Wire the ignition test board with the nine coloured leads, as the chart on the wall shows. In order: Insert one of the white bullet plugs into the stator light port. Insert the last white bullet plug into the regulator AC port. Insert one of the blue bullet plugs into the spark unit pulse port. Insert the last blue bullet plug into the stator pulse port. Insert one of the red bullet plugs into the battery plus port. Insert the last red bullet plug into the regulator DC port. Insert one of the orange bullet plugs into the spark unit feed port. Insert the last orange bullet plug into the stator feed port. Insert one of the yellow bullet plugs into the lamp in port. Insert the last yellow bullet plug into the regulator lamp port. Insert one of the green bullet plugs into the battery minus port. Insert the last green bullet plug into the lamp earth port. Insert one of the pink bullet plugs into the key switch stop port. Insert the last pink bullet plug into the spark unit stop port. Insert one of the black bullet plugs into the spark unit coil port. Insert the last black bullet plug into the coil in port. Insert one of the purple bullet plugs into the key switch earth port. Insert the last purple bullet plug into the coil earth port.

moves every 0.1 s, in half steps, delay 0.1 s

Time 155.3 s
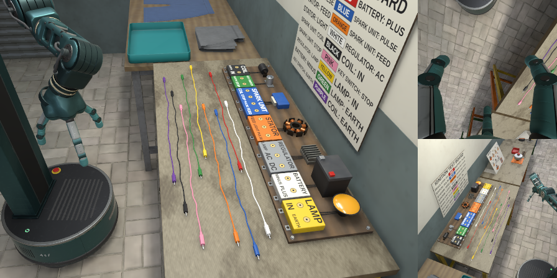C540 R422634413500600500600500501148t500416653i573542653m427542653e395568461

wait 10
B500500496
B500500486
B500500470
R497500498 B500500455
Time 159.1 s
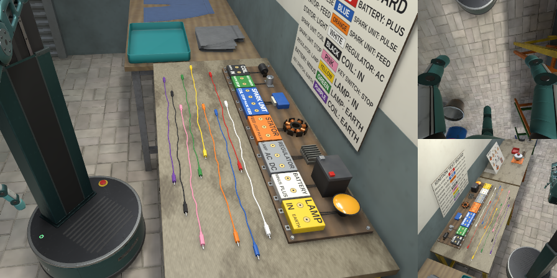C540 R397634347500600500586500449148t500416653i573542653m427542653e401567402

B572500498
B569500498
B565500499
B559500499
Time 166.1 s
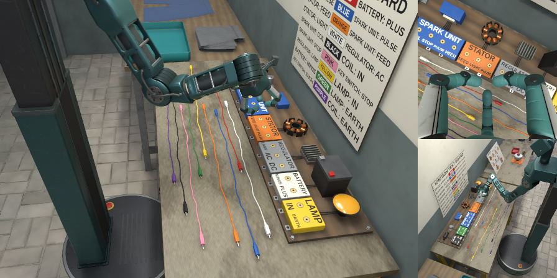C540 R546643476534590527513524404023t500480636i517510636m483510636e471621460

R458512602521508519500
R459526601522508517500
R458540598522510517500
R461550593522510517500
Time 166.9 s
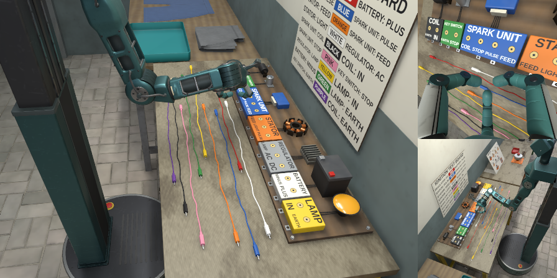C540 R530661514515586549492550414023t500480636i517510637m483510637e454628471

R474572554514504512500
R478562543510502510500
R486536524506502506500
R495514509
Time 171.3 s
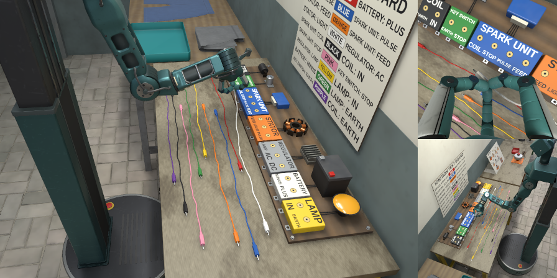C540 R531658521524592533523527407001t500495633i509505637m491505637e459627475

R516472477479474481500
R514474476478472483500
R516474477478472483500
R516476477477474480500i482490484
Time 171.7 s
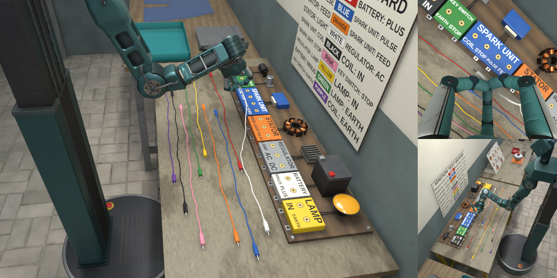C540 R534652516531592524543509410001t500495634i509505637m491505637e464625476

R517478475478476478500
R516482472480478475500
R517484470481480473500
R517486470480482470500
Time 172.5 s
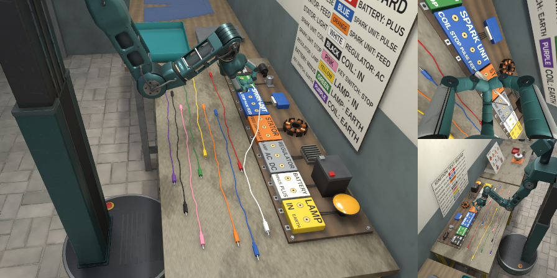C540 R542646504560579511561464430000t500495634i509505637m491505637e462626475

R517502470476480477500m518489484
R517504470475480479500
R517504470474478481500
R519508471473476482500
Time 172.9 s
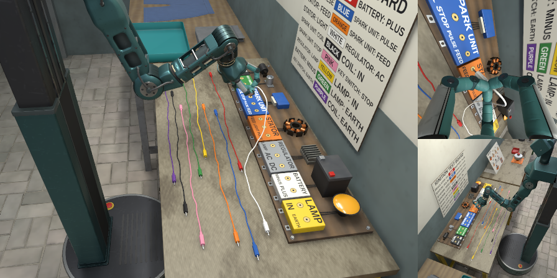C540 R546647498570571508564443447000t500495634i509505637m491505637e459627475

R520510470471476486500
R520514470471474490500
R521518471472474493500
R521522471472472496500
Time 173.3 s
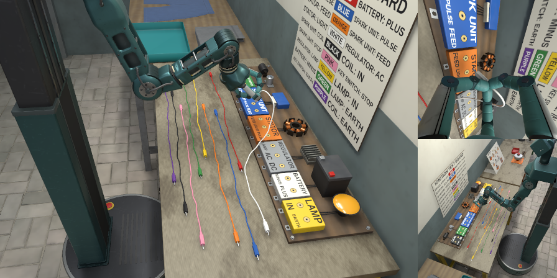C540 R550649492574567508566430472000t500495634i509505637m491505637e460627474

R522526473472472496500
R523530476473472494500
R520536481476474489500
R519542488480478486500
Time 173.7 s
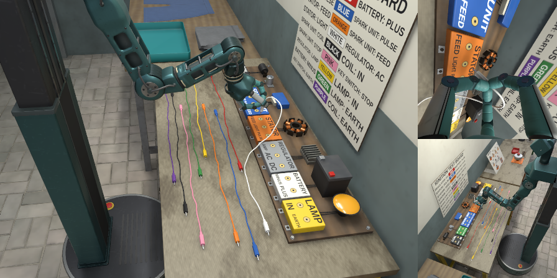C540 R555655487575565511565424499000t500495634i509505637m491505638e461626473

R517550491485484489500
R514542496491490492500
R508522498
hold
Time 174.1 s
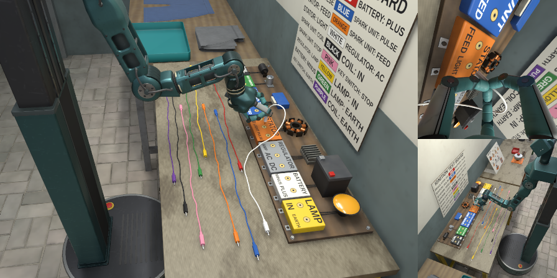C540 R558663486578561513560421510000t500495634i509505637m491505638e459627473

R500500500
hold
hold
hold
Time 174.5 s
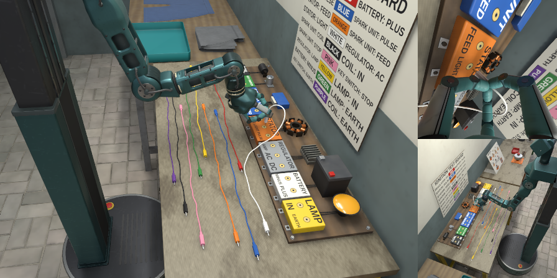C540 R558663486578561513560421510000t500495634i509505638m491505638e459627473

R497502501499500497500
R496504500500500496500
R496506500
R498508499
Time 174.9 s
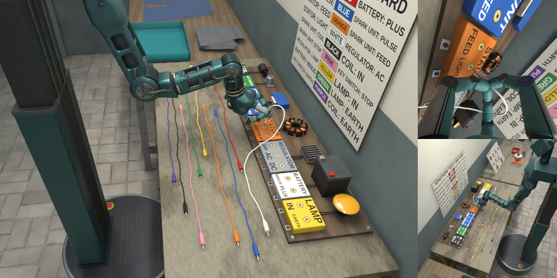C540 R557664486579560513559420510000t500495634i509505638m491505638e457628473

R498512499
R500512500
R500512500
R498512499
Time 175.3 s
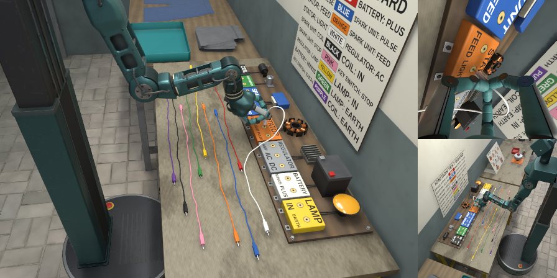C540 R557666486579559513559420510000t500495634i509505638m491505638e457628473

R497514498
R498516499
hold
hold
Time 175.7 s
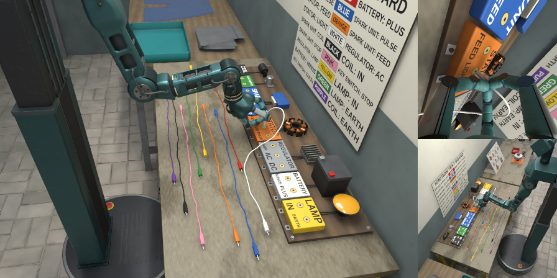C540 R557667486580559513558419510000t500495634i509505638m491505638e456628473

R497508501
hold
hold
R498512499500500504500
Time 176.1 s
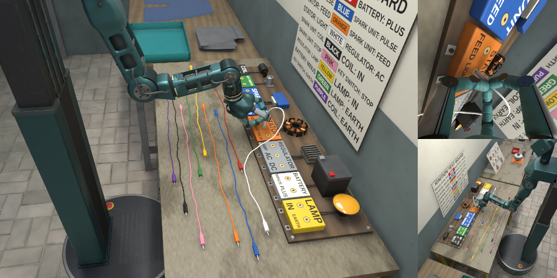C540 R557667486580559513558419510000t500495634i509505638m491505638e456628473

R498516499
R496522500499500506500
R494526499
R494524499499500506500
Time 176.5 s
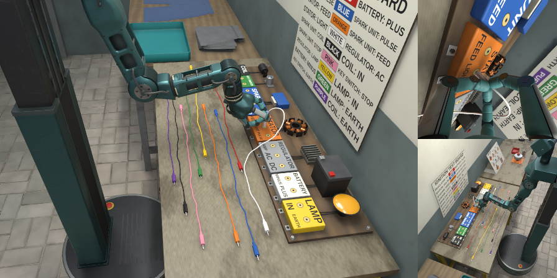C540 R557669486579560513559420510000t500495633i509505638m491505638e457628473

hold
R500508500500500500500
R502500501501500498500
R502500501501500498500
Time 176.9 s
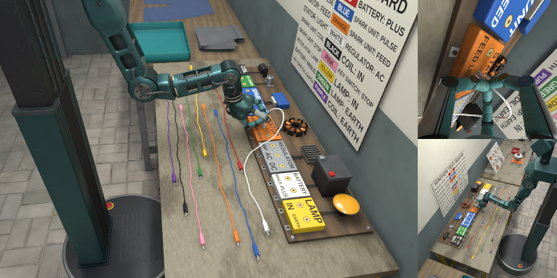C540 R557669486579560513559420510000t500495633i509505638m491505638e456628473

Rm519489483
Rt500509494
hold
hold
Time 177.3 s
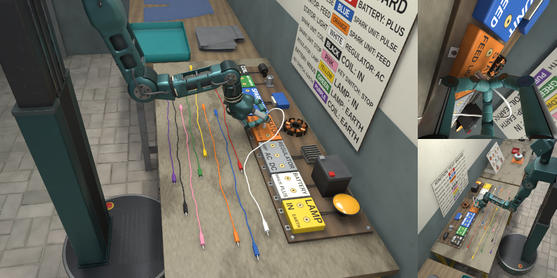C540 R557669486579559513559420510000t500495634i509505638m491505638e456628473

R503500499m518489483
Rt500503497i488493488m513493488
Rt500493501i499499495m501499495
Rt500486503i507504498m493504498
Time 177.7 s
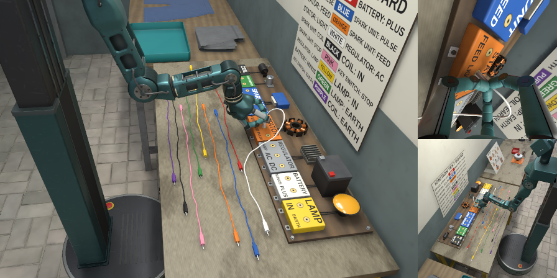C540 R557669486579560513559420510002t500494633i509505637m491505637e456628473

Rt500485504i509505499m491505499
Rt500487503i509505501m490506501
Rt500494501i504502501m495503501
Rt500496501m499501501
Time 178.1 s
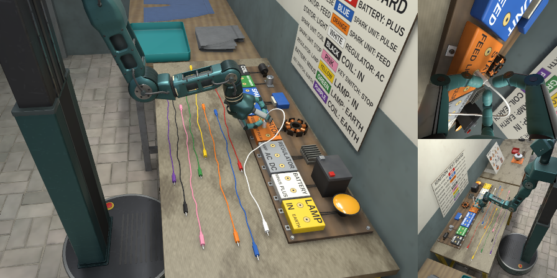C540 R557668486580559513558419510024t500481636i518510636m482511636e457628473

R494502499
R476486493497498501500t500496502
R456466484495496504500
R454448471488490509500t500500501
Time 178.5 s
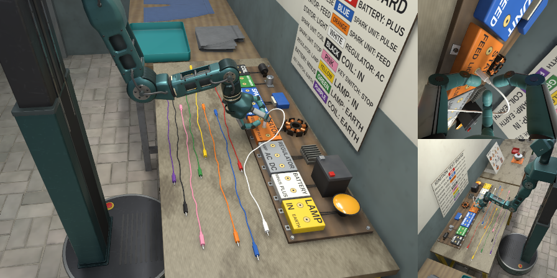C540 R553665484579561513559420512026t500478637i517510636m482510637e453629472

R463442460479482513500t500502499
R478444453473476510500t500503499
R490450448472474505500
R498458443470472499500
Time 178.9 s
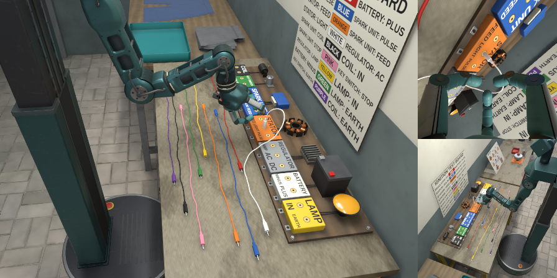C540 R547654475572568514561428534024t500480636i517510636m482510637e455628471

R499466442469472498500
R499474442469474501500
R499482442469478505500
R498490443469478510500
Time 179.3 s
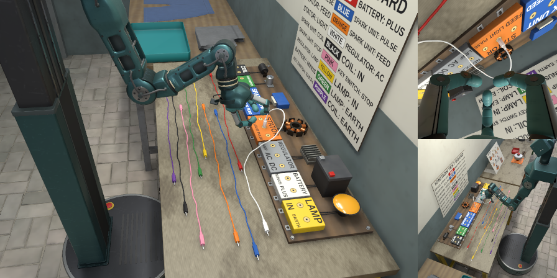C540 R547649463569571512553438559024t500480636i517510636m482510637e458627469

R498496446469480514500
R500498447469482519500
R499500449471482523500
R500504447473484526500
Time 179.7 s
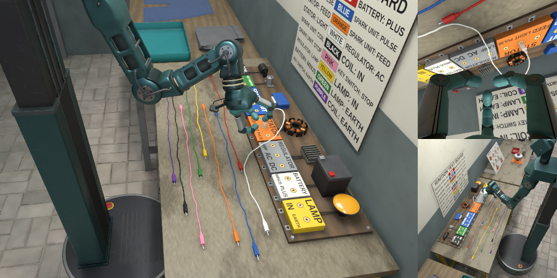C540 R546648452558581505549460577024t500480636i517510636m482510637e463626468

R500506447475486527500
R501504445477486528500
R500504443477486528500
R499504442475484527500
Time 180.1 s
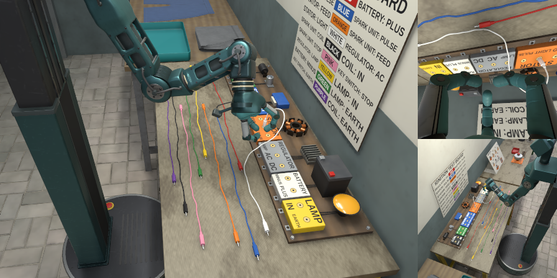C540 R546650440541591496546483587024t500480636i517510636m482510637e471622465

R499506442474480525500
R499506442473478519500
R498506443472476516500
R497508445471474514500
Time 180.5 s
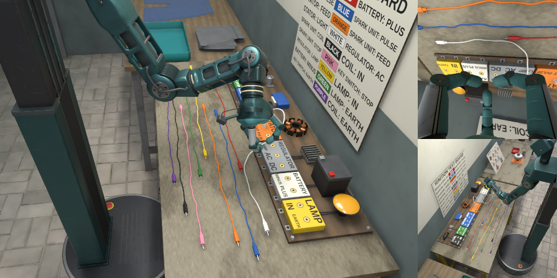C540 R545651428528595484533506594024t500480636i517510636m482510637e474620464

R499512444471474514500
R499514442473476515500
R498516439473476515500
R496520438472476516500
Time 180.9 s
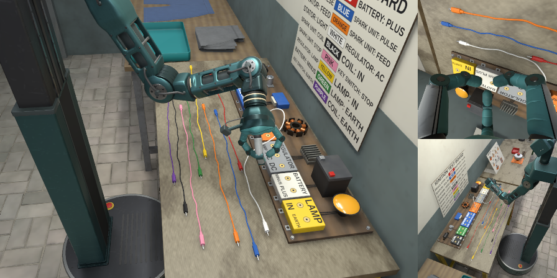C540 R544654415521593471514527595024t500480636i517510636m482510637e472621462

R498526439472476516500
R499532442472476516500
R498540446472476516500
R499548449473476515500
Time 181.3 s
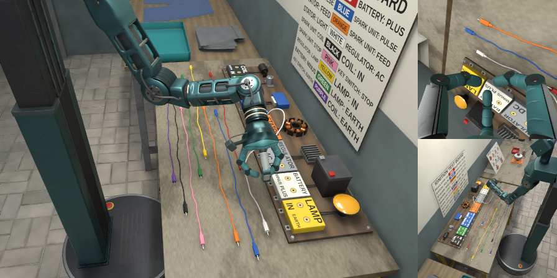C540 R544660403516589457493545589024t500480636i517510636m482510637e470622461

R501554454474478513500
R502560464481482510500
R503560474487488506500
R503538486
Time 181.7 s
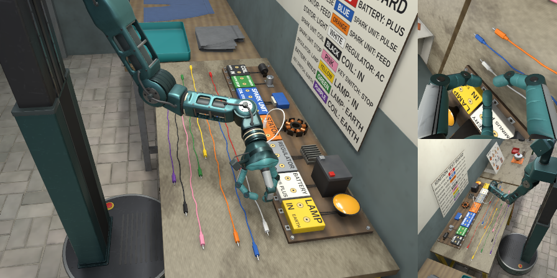C540 R544672395515583447478555580024t500480636i517510636m482510637e470622459

R500514496
hold
hold
hold
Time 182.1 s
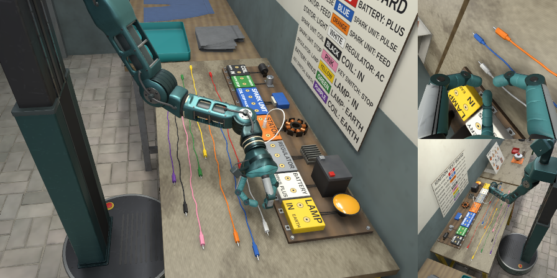C540 R544673394515583446477556580024t500480636i517510636m482510637e470622459

hold
R503510490
R506520481
R508530474
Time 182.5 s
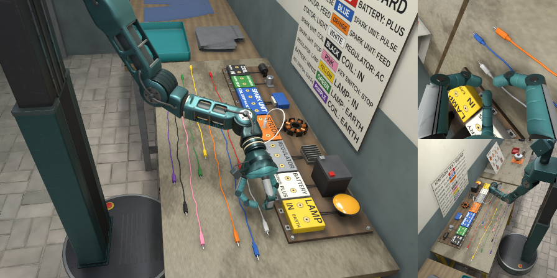C540 R545675392515583446478556580024t500480636i517510636m482510637e471621458

R508534474502502501500
R506532478
R504528484
R502524492
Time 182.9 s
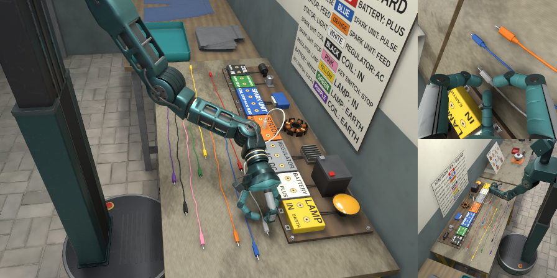C540 R546682388514583446478555580024t500480636i517510636m482510637e477617454

R501516498
R500508500
hold
hold
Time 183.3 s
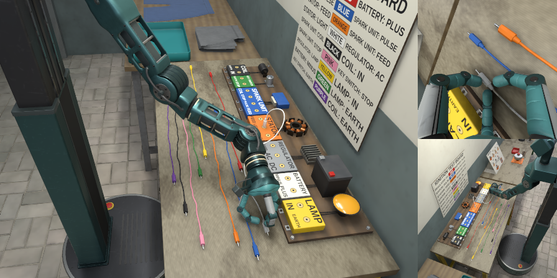C540 R546683387515583447478555580023t500480636i517510636m484509636e479616453

Rt500502500i498499500m502499500
Rt500504500i496498500m504498500
Rt500504500
Rt500504500i496498500m504498500
Rt500504500i496498500m504498500
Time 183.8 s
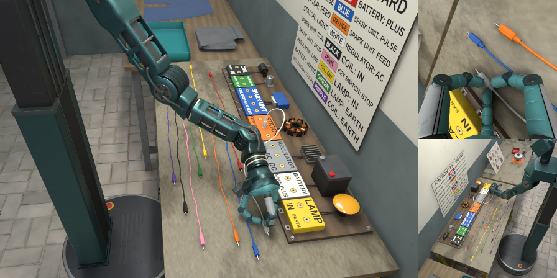C540 R546684387515583447478555580014t500485636i514508636m487507636e479616453

Rt500504500m504498500
Rt500504500i496498500m504498500
Rt500499500i500500501m501500500
Rt500502498i496498497m505497496
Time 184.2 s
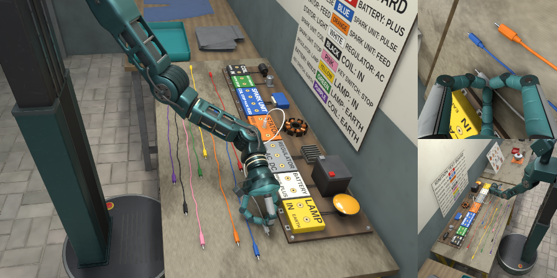C540 R546684387515583446478555580008t500488636i511507637m490506637e479616453

R500504500
R500502500t500503499i495497497m505497496
R500494500i494497497m506497496
R500484500t500502500i493496496m507496495
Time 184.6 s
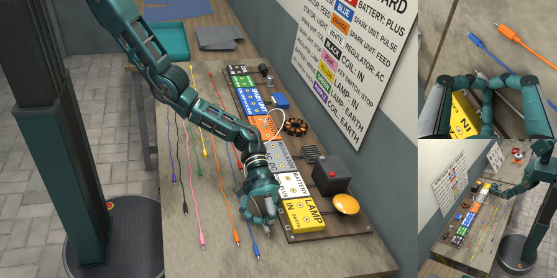C540 R546683387515583447478555580007t500489635i511506636m490506637e479616453

R500476500i493496495
R500472500t500503499i493496494m508496494
R500468500i492496494m508496494
R500468500t500503498i491495493m509495493
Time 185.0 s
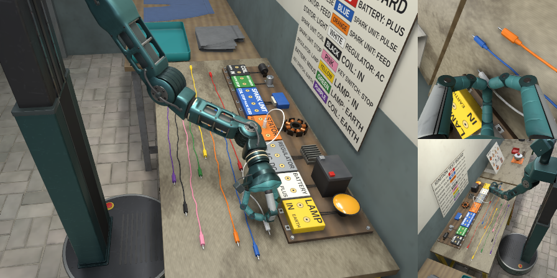C540 R546678387514583447478555580005t500490635i510506636m491505636e476618454

R500480500m510495492
R500492500t500505497i490494493
Rt500506497i489494492m511494492
Rt500506496m512493491
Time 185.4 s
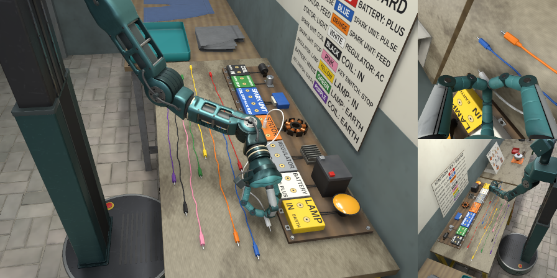C540 R546675387514583447478555580003t500493633i510506636m491505636e475619455

Rt500505498i488493491m512493491
R499496502t500505497i487493490m513492489
R495480501503502499500i487492489m514492489
R489460503508506498500t500506496i486492488m515491487
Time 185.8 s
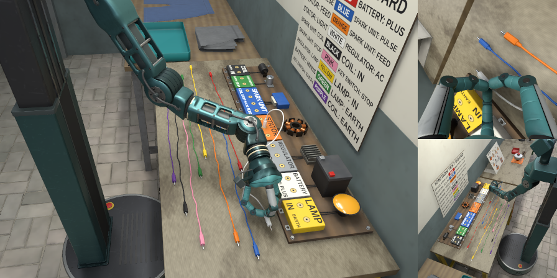C540 R546674388514584447479555581002t500494633i510506637m491505637e474619455

R475446507516512496500i485491487
R462442510524514495500t500507496m516491486
R444446514529516494500t500507495i484491486m517490485
R436448519532518493500
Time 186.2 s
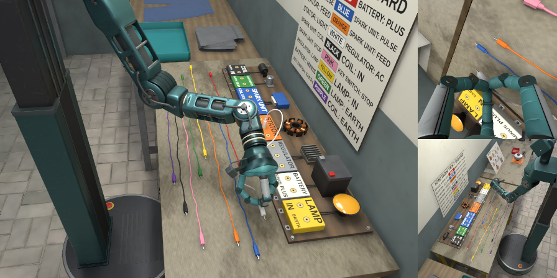C540 R538663390514590459488543590002t500494633i510506637m491505637e468622455

R434452527533518494500t500508495i483490485m518490484
R441456535533518494500
R456460544532520496500
R476464553532520496500
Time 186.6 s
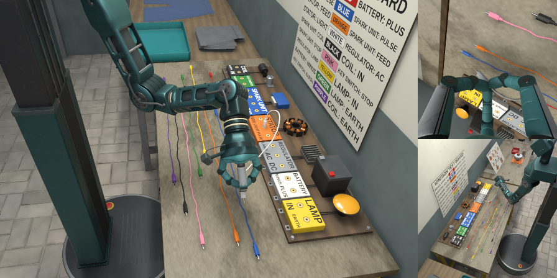C540 R527654398515597478502521598002t500494633i510505637m491505637e463624455

R499468559533520494500
R514472563534520492500
R526478563533520494500
R534482561533520494500
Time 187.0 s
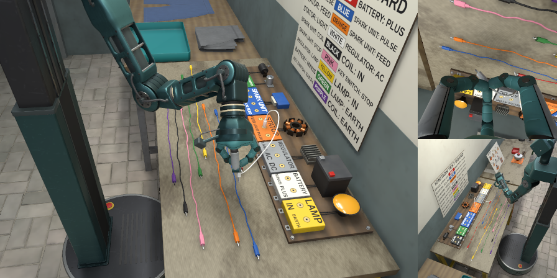C540 R528648411519598499516498599001t500494633i510505637m491505637e468622454

R538486559533518494500
R540488560534516489500
R543492561533514487500
R546498561533514482500
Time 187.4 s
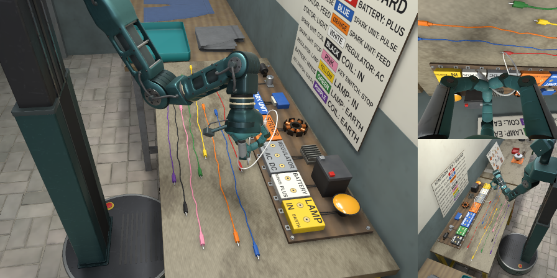C540 R537646424527595519526474593001t500494633i510505637m491505637e473619453

R545502558532514484500
R547506555534514485500
R546510552533514491500
R547516547532516496500
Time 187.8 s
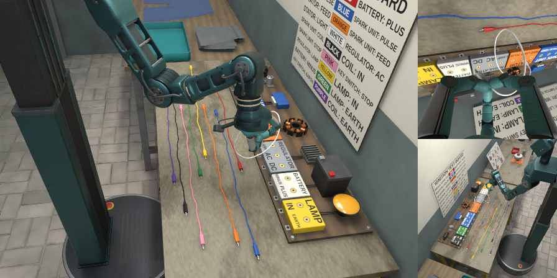C540 R547647436538585536531451581001t500494633i510505637m491505637e475618452

R548522546533520503500
R549530544532520504500
R549542539530520503500
R546556533530518501500
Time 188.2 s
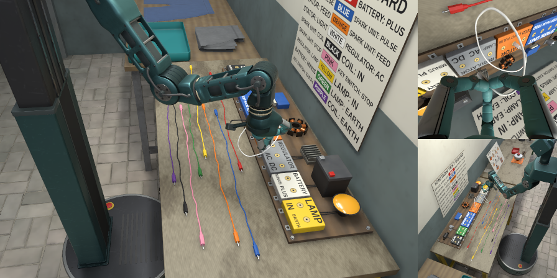C540 R557653445542576549542435563001t500494633i510505637m491505637e480614452

R537562524522514498500
R528558511514508496500
R514538503
R504516500501502498500
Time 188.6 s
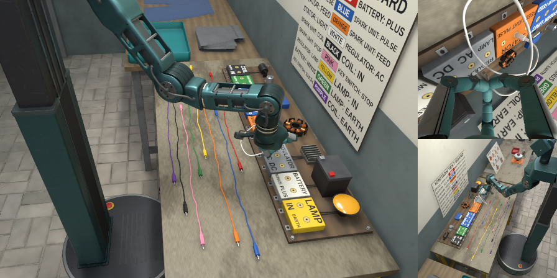C540 R563664449547569555546428552001t500494633i510505637m491505637e483612451

hold
hold
hold
hold
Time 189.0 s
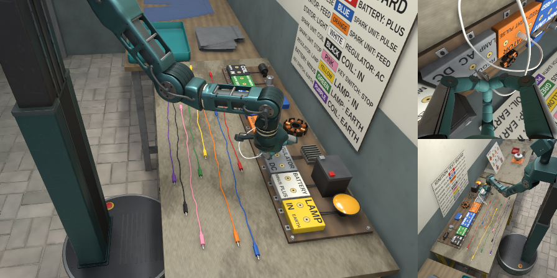C540 R563664449547569554546428552001t500494633i510505637m491505637e483612451

hold
hold
hold
R498502499503500495500
R498504496507500492500
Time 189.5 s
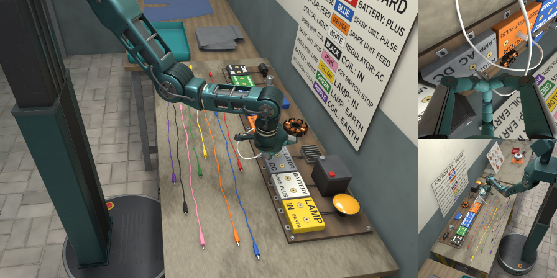C540 R563664449548569555545427552001t500494633i510505637m491505637e482613451

R498508496
R500508500
R502510501
R502510501
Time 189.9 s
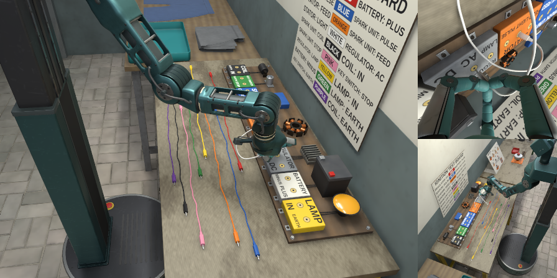C540 R563666449549566556543425550001t500494633i510505637m491505637e481613450

R500510500
R497512501
R497514501499500502500
R498514499
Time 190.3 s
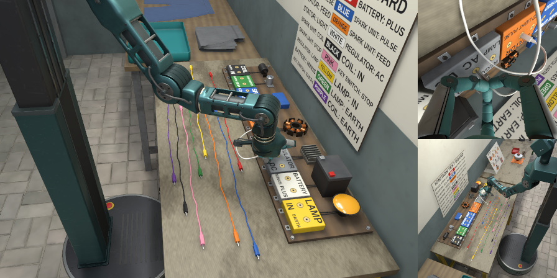C540 R563667449550566556543425550002t500495633i510506637m491505637e481613450

R500512500
R500508500
hold
hold
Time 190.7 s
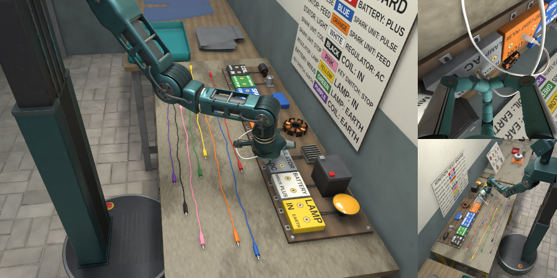C540 R563668449549566556543425551002t500494633i510506637m491505637e481613450

R497510501
R497514501499500502500
R497520501498500503500
R495524501
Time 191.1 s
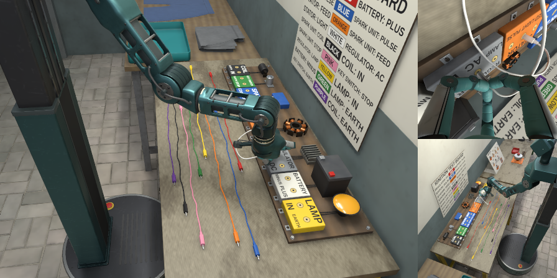C540 R563669448549567556543426551002t500495633i510506637m491505637e482613450

R495522501500500504500
R497518501
R500508500502500501500
R501500503501500498500
